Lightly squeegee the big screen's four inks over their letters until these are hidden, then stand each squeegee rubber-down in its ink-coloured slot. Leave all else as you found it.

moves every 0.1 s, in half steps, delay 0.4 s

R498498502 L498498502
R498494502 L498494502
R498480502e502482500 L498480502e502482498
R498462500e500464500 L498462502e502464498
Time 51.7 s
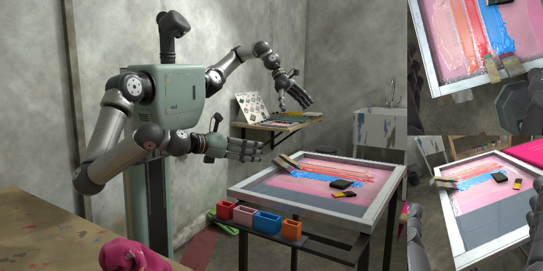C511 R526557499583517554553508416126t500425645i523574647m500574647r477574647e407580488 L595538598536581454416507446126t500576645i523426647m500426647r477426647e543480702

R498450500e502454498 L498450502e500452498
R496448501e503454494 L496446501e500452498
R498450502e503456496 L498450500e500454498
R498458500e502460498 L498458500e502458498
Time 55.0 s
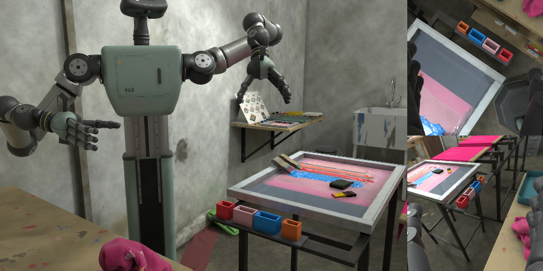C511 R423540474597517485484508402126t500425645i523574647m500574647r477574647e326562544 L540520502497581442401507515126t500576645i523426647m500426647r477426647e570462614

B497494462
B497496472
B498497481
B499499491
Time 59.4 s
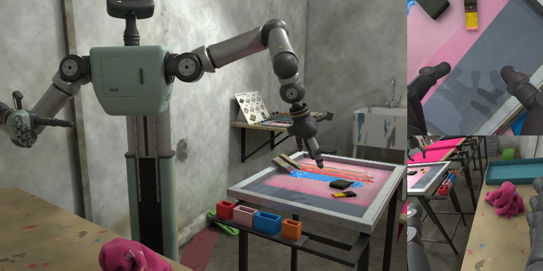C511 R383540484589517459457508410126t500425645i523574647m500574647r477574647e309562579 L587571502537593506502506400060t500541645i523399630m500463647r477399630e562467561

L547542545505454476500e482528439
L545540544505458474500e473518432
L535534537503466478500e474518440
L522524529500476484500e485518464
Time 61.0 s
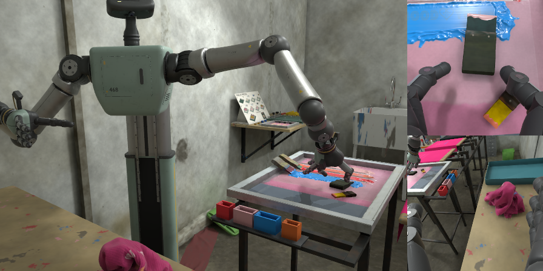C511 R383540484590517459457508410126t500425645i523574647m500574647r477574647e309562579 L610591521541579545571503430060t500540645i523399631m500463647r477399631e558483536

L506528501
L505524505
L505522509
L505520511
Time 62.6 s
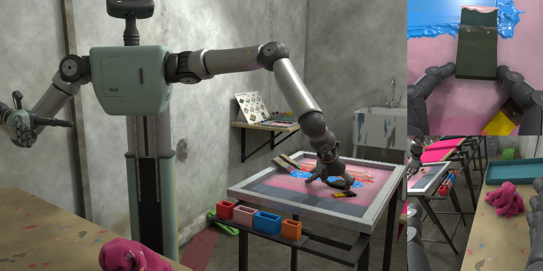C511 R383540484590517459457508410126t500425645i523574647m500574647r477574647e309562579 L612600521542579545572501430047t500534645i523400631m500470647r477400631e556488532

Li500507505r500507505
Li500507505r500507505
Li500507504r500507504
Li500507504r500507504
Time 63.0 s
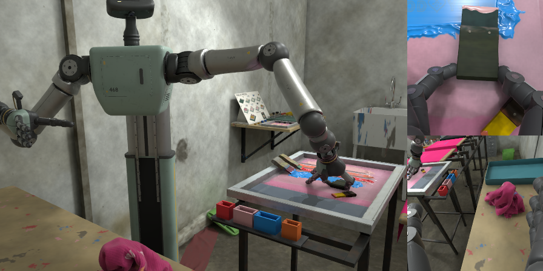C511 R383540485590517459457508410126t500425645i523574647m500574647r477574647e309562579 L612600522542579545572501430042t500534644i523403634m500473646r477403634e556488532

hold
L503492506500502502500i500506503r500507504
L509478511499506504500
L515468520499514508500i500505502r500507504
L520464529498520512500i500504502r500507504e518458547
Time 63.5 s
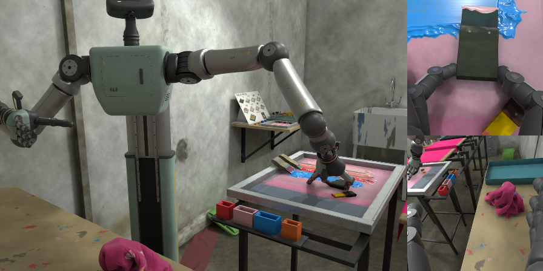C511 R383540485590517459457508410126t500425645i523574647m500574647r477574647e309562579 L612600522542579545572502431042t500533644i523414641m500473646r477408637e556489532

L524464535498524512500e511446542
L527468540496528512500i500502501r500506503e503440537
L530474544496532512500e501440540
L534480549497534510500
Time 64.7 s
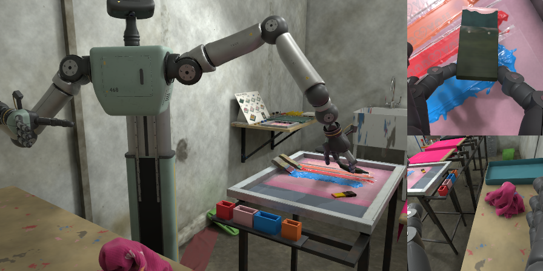C511 R383539485590517459457508410126t500425645i523574647m500574647r477574647e309562579 L628588540543588519525508404042t500533644i523422645m500473646r477422645e559464554

L533488543504532519500
L533488543504532519500
L535488543503530521500
L535488543503528521500
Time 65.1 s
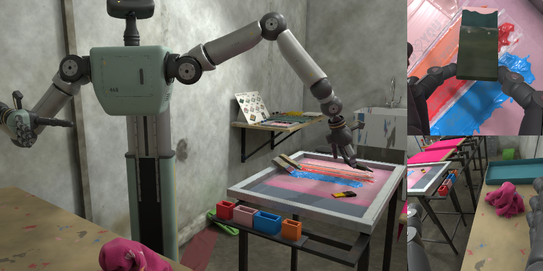C511 R383540485590517459457508410126t500425645i523574647m500574647r477574647e309562579 L634586549539592510502510400042t500533644i523422645m500473646r477422645e559461558

L534492545502530518500
L534500545498532516500
L534506545496530516500
L527508536496526512500
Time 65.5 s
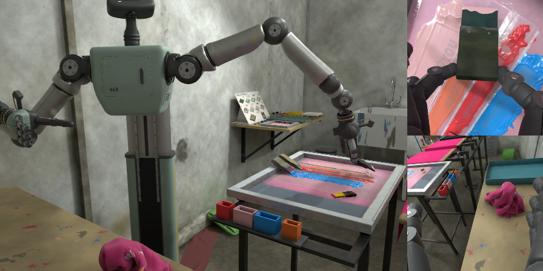C511 R383540485590517459457508410126t500425645i523574647m500574647r477574647e309562579 L643584559525597504473511404042t500533644i523422645m500473646r477422645e562466562

L517508524497520506500
L506502513
L499498506
hold
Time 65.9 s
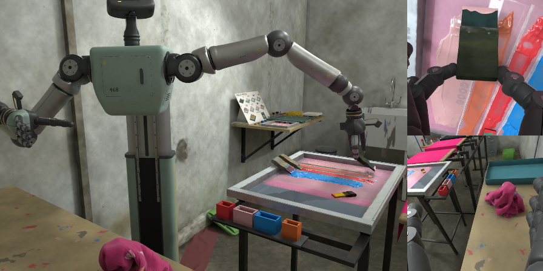C511 R383540484590517459457508410126t500425645i523574647m500574647r477574647e309562579 L650584568512599499451505413042t500533644i523422645m500473646r477422645e567478569

L499496504500500500500
hold
hold
L498498502
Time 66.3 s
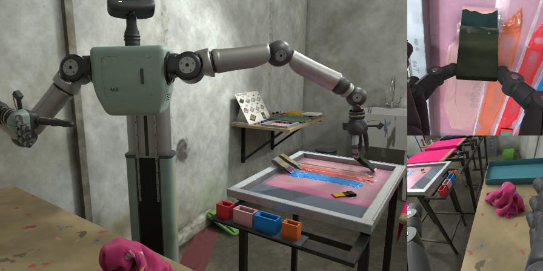C511 R383540485590517459457508410126t500425645i523574647m500574647r477574647e309562579 L652585571509600497444503418042t500533644i523422645m500473646r477422645e568484573

hold
L498502502498502498500
L500510502496504497500
L498518502
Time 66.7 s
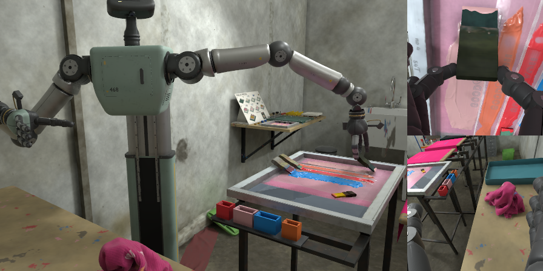C511 R383539485589517459457508410126t500425645i523574647m500574647r477574647e309562579 L652585571509600497443503418042t500533644i523422645m500473646r477422645e568485573

L494520503496502499500
L484516514
L470506526
L459498533
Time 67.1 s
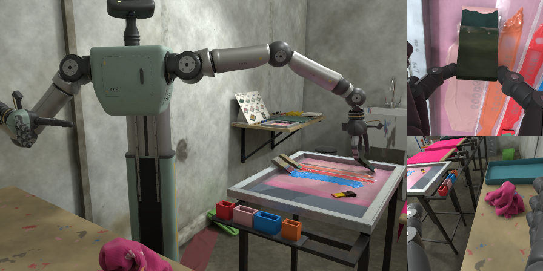C511 R383540484590517459457508410126t500425645i523574647m500574647r477574647e309562579 L652586571510599496442503418042t500533644i523422645m500473646r477422645e568485573

L453496536
L453496536
L455498534
L457498535
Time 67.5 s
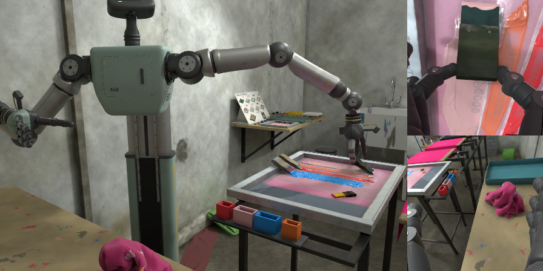C511 R383539484590517459457508410126t500425645i523574647m500574647r477574647e309562579 L650590573510599494442501419042t500533644i523422645m500473646r477422645e568484574

L457498537
L455498536
L457498535
L457498535
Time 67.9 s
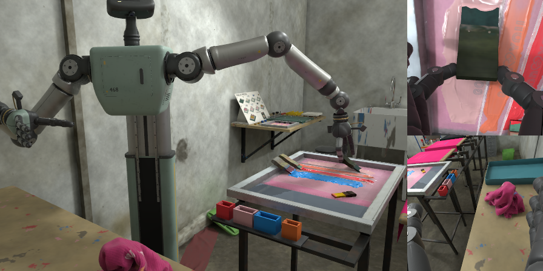C511 R383540485589517459457508410126t500425645i523574647m500574647r477574647e309562579 L640590580511599494442501419042t500533644i523422645m500473646r477422645e566475574

L457498535
L457498537
L457498537
L455498536e493482507
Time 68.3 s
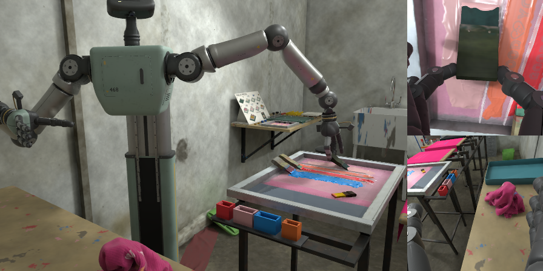C511 R383540485590517459457508410126t500425645i523574647m500574647r477574647e309562579 L631590587510599494442501419042t500533644i523422645m500473646r477422645e565469574

L457498535
L457498535
L457498535
L459492533
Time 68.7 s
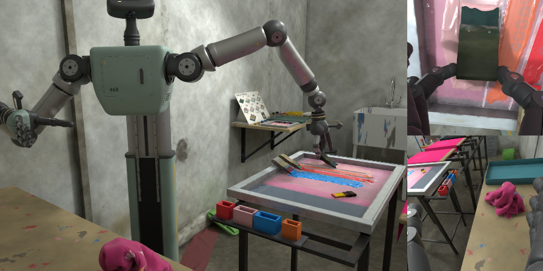C511 R383540484589517459457508410126t500425645i523574647m500574647r477574647e309562579 L623590594511599494442501419042t500533644i523422645m500473646r477422645e563465574

L464484529
L468474530502500502500
L468468530503502504500
L468472530507506507500
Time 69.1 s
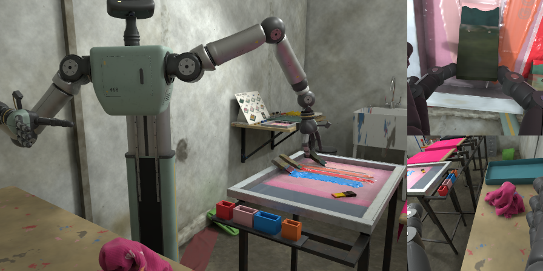C511 R383540485589517459457508410126t500425645i523574647m500574647r477574647e309562579 L613590602510599494442501419042t500533644i523422645m500473646r477422645e562462575

L465482532507508511500
L472492527505506509500
L486498514503502504500
hold
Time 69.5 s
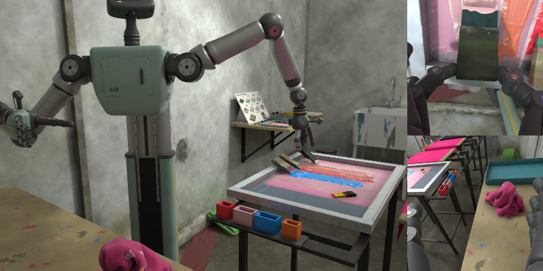C511 R383540485589517459457508410126t500425645i523574647m500574647r477574647e309562579 L606586607509599495442501419042t500533644i523422645m500473646r477422645e560458575

hold
hold
hold
hold
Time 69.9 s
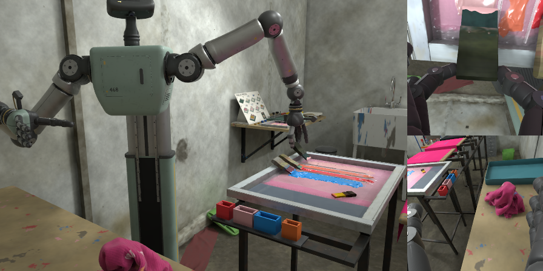C511 R383540484590517459457508410126t500425645i523574647m500574647r477574647e309562579 L600583612504600499438502422042t500533644i523422645m500473646r477422645e560457574

L497500504
hold
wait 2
L500510502
L502520502498502498500
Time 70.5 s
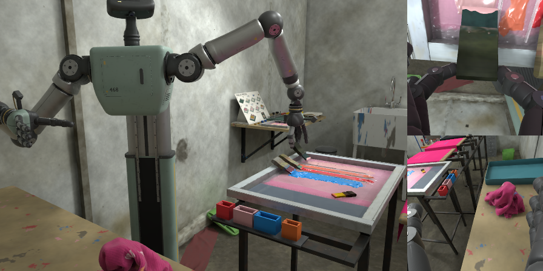C511 R383540485590517459457508410126t500425645i523574647m500574647r477574647e309562579 L600584613503600500438502422042t500533644i523422645m500473646r477422645e560457574

L504524499
L511516495
L522510485
L534502474
L541498467
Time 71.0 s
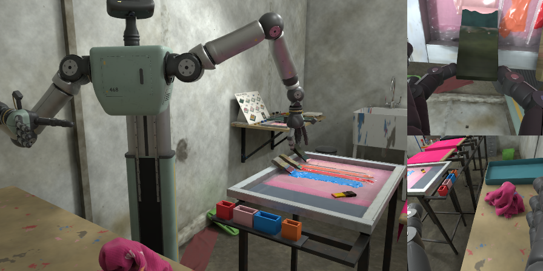C511 R383540484590517459457508410126t500425645i523574647m500574647r477574647e309562579 L600586612503600499438501422042t500533644i523422645m500473646r477422645e561459574

L540498469
L541500467
L540500469
L540498471
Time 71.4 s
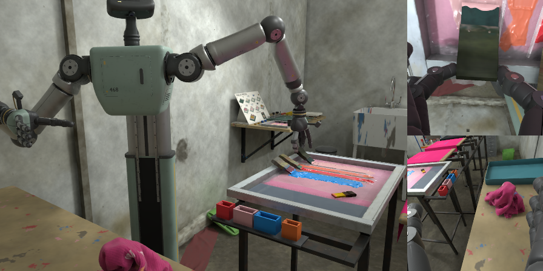C511 R383539485590517459457508410126t500425645i523574647m500574647r477574647e309562579 L605589609504600499437501422042t500533644i523422645m500473646r477422645e562462574

L540498469
L538498469
L538500469
L540500469
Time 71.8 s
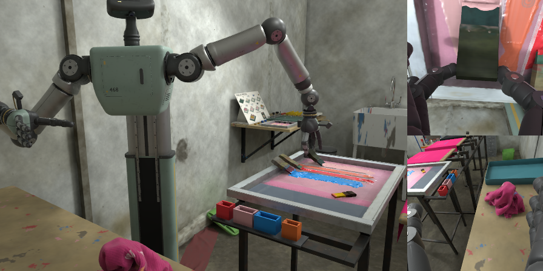C511 R383540484590517459457508410126t500425645i523574647m500574647r477574647e309562579 L614589602504600499437502422042t500533644i523422645m500473646r477422645e563464573

L540498469
L540498471
L538498471
L538498469
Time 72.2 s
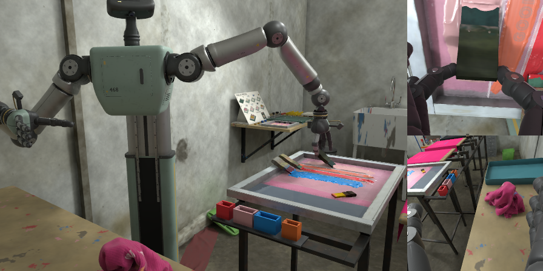C511 R383540484590517459457508410126t500425645i523574647m500574647r477574647e309562579 L623589595504600499437502422042t500533644i523422645m500473646r477422645e564467573

L541500467
L540498469
L540498471
L536490474
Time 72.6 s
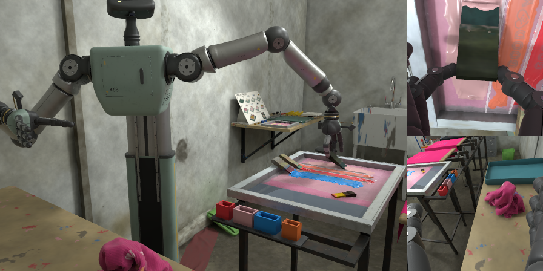C511 R383540484590517459457508410126t500425645i523574647m500574647r477574647e309562579 L633588588504600499437502422042t500533644i523422645m500473646r477422645e566472573

L531480476
L522468485
L511462491
L502472498
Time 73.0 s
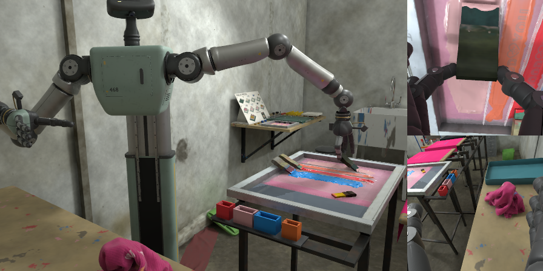C511 R383540484590517459457508410126t500425645i523574647m500574647r477574647e309562579 L642588581504600499437501422042t500533644i523422645m500473646r477422645e567479573

hold
hold
hold
L488496486497492504500
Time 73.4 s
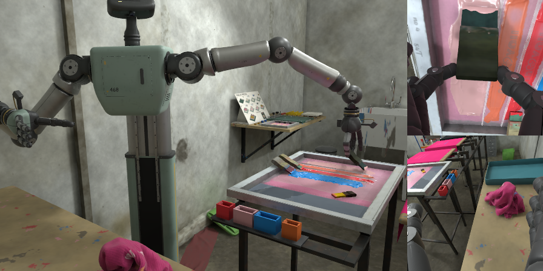C511 R383540484590517459457508410126t500425645i523574647m500574647r477574647e309562579 L647583576504600499437502422042t500533644i523422645m500473646r477422645e568480573

L472490468493484505500
L452486449489478505500
L436484433487470504500
L429486426487466504500e477432489
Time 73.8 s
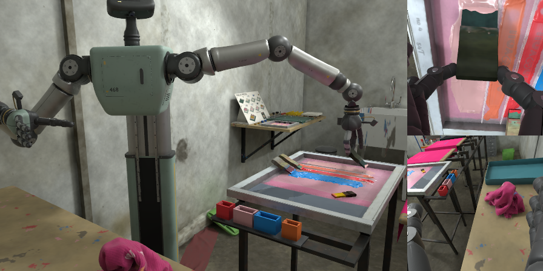C511 R383540485589517459457508410126t500425645i523574647m500574647r477574647e309562579 L647582576504600499437502422042t500533644i523422645m500473646r477422645e568480573

L427486424487466504500
L427488428486466502500
L425488427486464502500
L423488429485466504500
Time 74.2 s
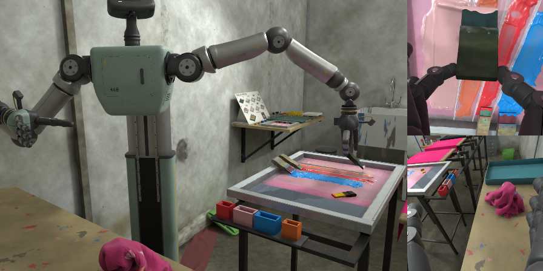C511 R383539484589517459457508410126t500425645i523574647m500574647r477574647e309562579 L638580565501600493451494413042t500533644i523422645m500473646r477422645e565470570

L421488429485466504500
L420488431485468506500
L418488431485470510500
L418488433484470514500
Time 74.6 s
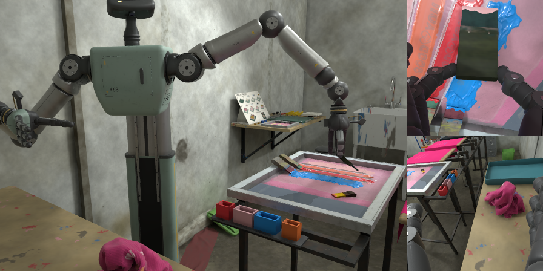C511 R383540485589517459457508410126t500425645i523574647m500574647r477574647e309562579 L623578549502599483476484404042t500533644i523422645m500473646r477422645e559456569

L418488435486472516500
L416488434487474519500
L415488438487476522500
L415488438488476527500
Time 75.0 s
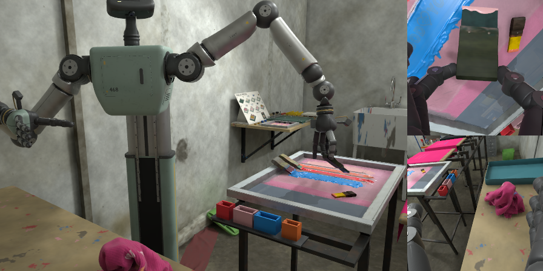C511 R383540484589517459457508410126t500425645i523574647m500574647r477574647e309562579 L606576532503596473501473404042t500533644i523422645m500473646r477422645e554448572

L419490443490478529500
L421490445490482531500
L420488447492482533500
L422490449494482533500
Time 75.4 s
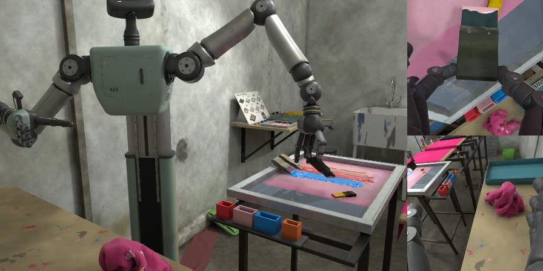C511 R383540485589517459457508410126t500425645i523574647m500574647r477574647e309562579 L590574519498594465521466408042t500533644i523422645m500473646r477422645e553446576

L422490451494484531500
L420490451496484532500
L420492451496484534500
L418498453497484534500
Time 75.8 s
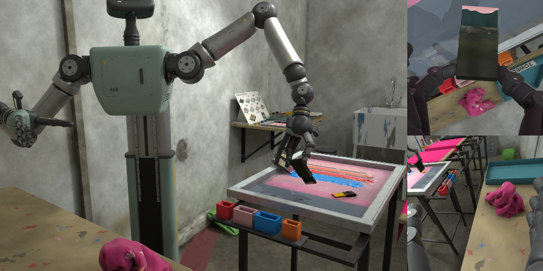C511 R383540485590517459457508410126t500425645i523574647m500574647r477574647e309562579 L570572504482588455546468417042t500533644i523422645m500473646r477422645e555449579

L416502452498484532500
L414514452498484530500
L417522455498484528500
L432522463499486522500
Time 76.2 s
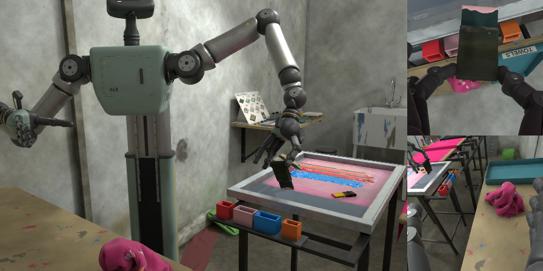C511 R383540485590517459457508410126t500425645i523574647m500574647r477574647e309562579 L553570493467579449563478425042t500533644i523422645m500473646r477422645e559456580

L451516475500490516500
L471506488
L490500499500498502500
hold
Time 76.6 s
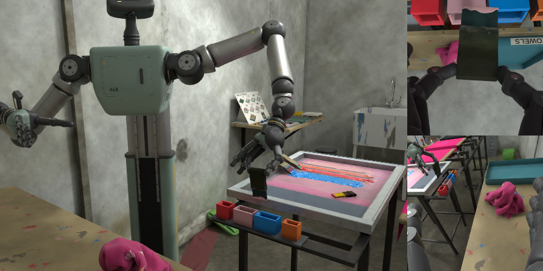C511 R383540485589517459457508410126t500425645i523574647m500574647r477574647e309562579 L534573481456570444575494434042t500533644i523422645m500473646r477422645e564467577

hold
hold
hold
L498506500498500500500
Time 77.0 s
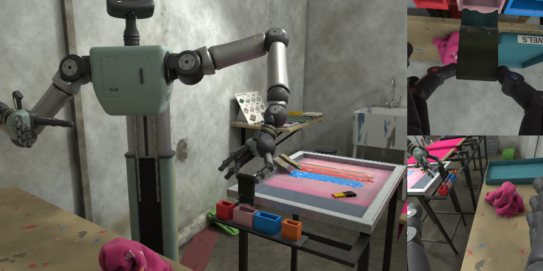C511 R383540484590517459457508410126t500425645i523574647m500574647r477574647e309562579 L528575477454567441578500438042t500533644i523422645m500473646r477422645e566473575

L496514499
L498520500498500500500
L500522502
L500530502
L500536502
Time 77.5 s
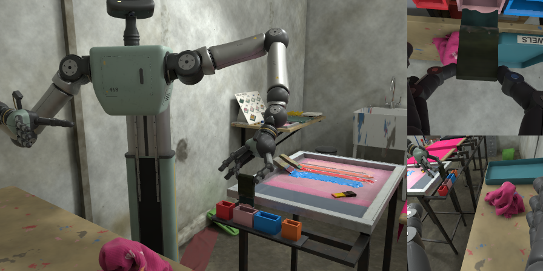C511 R383540485590517459457508410126t500425645i523574647m500574647r477574647e309562579 L528576477454566441578499438042t500533644i523422645m500473646r477422645e566473575

L497534504
L497526504
hold
L500500502
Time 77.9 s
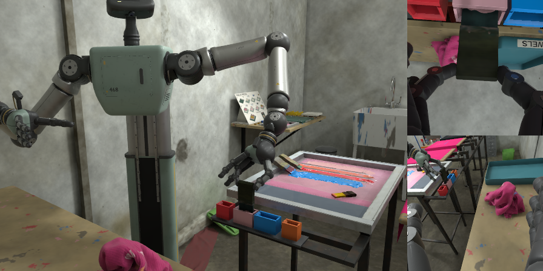C511 R383540485590517459457508410126t500425645i523574647m500574647r477574647e309562579 L528581477454566441578499438042t500533644i523422645m500473646r477422645e567477572

L500498502
hold
Lt500480495m500528490
Lt500493499m500510498
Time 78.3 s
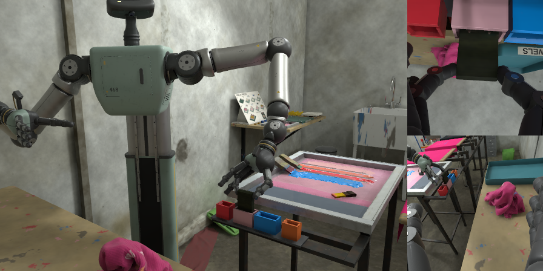C511 R383540484589517459457508410126t500425645i523574647m500574647r477574647e309562579 L527587477453566441578499438042t500533644i523422645m500473646r477422645e568482570

Lt500501500m500500501
Lm500499500
Lt500501500
Lt500501500m500500499
Lt500503500m500499499
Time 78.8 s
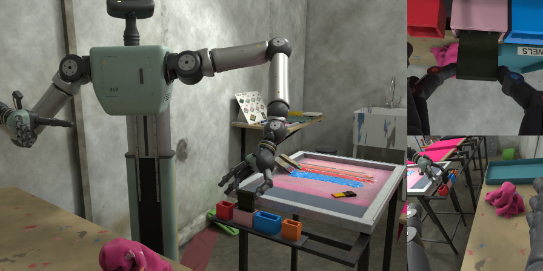C511 R383540484590517459457508410126t500425645i523574647m500574647r477574647e309562579 L528588477454566441578499438043t500533644i523422645m500473646r477422645e568482570

Lm500498500
Lt500503500m500498500
Lt500501500m500499500
Li500491495m500497500r500491495
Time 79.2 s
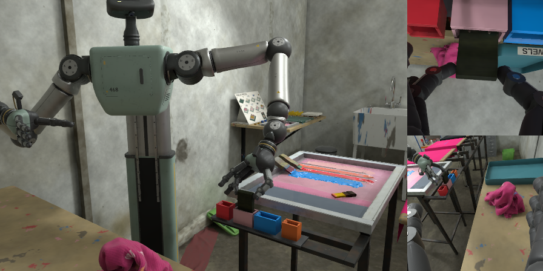C511 R383540485590517459457508410126t500425645i523574647m500574647r477574647e309562579 L528588477454566441578499438047t500535644i523422645m500470646r477422645e568482570

Lt500499500i500486492r500486492
Li500484490r500486492
Li500487491m500498500r500488492
Li500490493r500490493
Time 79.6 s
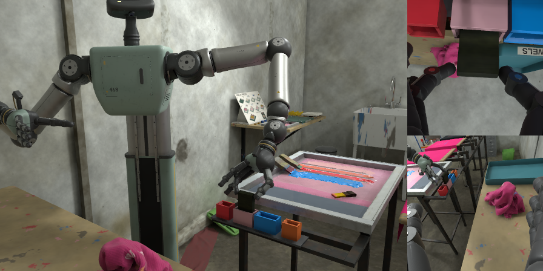C511 R383540485590517459457508410126t500425645i523574647m500574647r477574647e309562579 L528588477454566441578499438051t500538644i523422645m500469646r477422645e568482570

Lt500499501r500492494
L500494502i500496497r500494496
L500478502i500496497r500496497
L501462504t500502500i500496497m500497500
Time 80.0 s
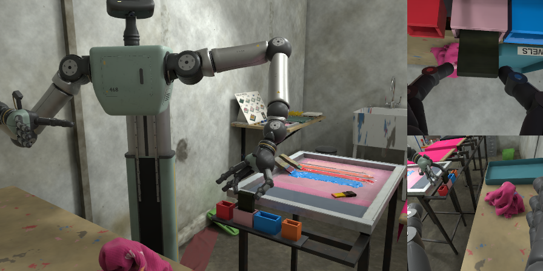C511 R383540485590517459457508410126t500425645i523574647m500574647r477574647e309562579 L528588477454566441578499438053t500537644i523409637m500466646r477409638e568482570

L512458514497504490500t500504500m500495501r500499499
L527462524496508481500
L540474534497510473500r500498498
L545486542499510466500m500499500
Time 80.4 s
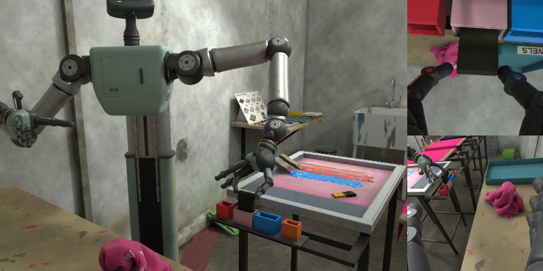C511 R383540484590517459457508410126t500425645i523574647m500574647r477574647e309562579 L528586477454566441578499438053t500537645i523400631m500466646r477398630e568480571

L545492544501512464500
L543496544503512464500
L541494544503512462500
L536494545505510462500
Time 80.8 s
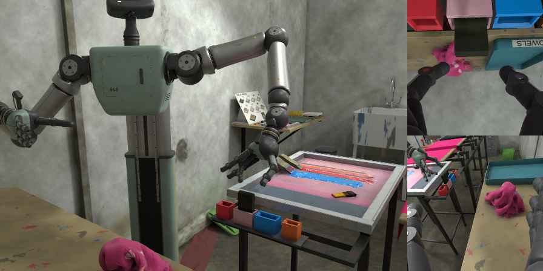C511 R383540485590517459457508410126t500425645i523574647m500574647r477574647e309562579 L533579481459570441575488434061t500540645i523397629m500461647r477399631e565470575

L534494547507510465500
L532496547509512465500
L532496549509512465500
L530496548509512465500
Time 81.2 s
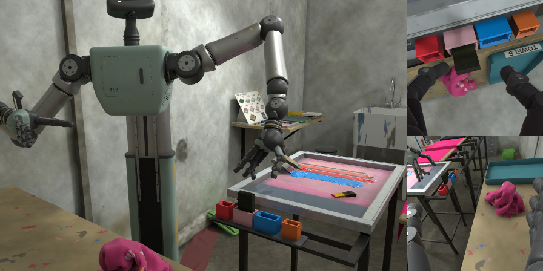C511 R383540485590517459457508410126t500425645i523574647m500574647r477574647e309562579 L542578489473579445564472429061t500540645i523397629m500461647r477399631e561460578

L529498552510514467500
L527498554512514467500
L527498558512516467500
L526496562512518469500
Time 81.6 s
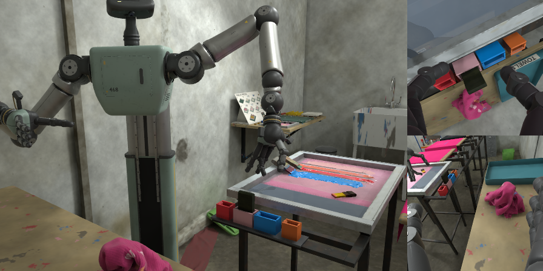C511 R383540485590517459457508410126t500425645i523574647m500574647r477574647e309562579 L551577501494587452547460421061t500540645i523397629m500461647r477399631e556451578

L527496568514520472500
L525498572514522474500
L522498576513524476500
L521498582513526478500
